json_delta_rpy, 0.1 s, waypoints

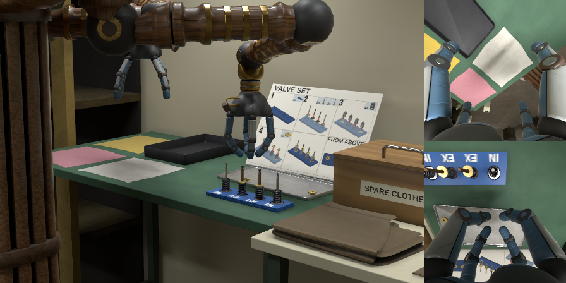R 613 -228 949, -1 -1 -100, 71 70 -1, 33, tips 0 -26 179, 26 0 179, 0 26 179, -26 0 179. L 587 199 1094, 0 0 -100, 0 -100 0, 195, tips 0 110 179, 110 0 179, 0 -110 179, -110 0 179. Base. Camera -951 -1441 1377, 74 64 -20, 66 -75 0

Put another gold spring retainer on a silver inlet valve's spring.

{"right": {"position": {"x": 22.3, "y": 25.7, "z": -27.9}, "rotation": {"roll": 0.1, "pitch": -0.5, "yaw": 0.5}, "thumb": {"thumb_x": 0.0, "thumb_y": -0.2, "thumb_z": 0.1}, "index": {"index_x": 0.4, "index_y": 0.0, "index_z": 0.2}, "middle": {"middle_x": 0.0, "middle_y": 0.5, "middle_z": 0.1}, "ring": {"ring_x": -0.4, "ring_y": 0.0, "ring_z": 0.2}}, "left": {"position": {"x": 0.5, "y": 0.0, "z": -0.3}, "rotation": {"roll": 0.2, "pitch": 0.1, "yaw": 0.2}}, "base": {"forward": -0.7, "left": -0.4, "turn_left": -0.1}}
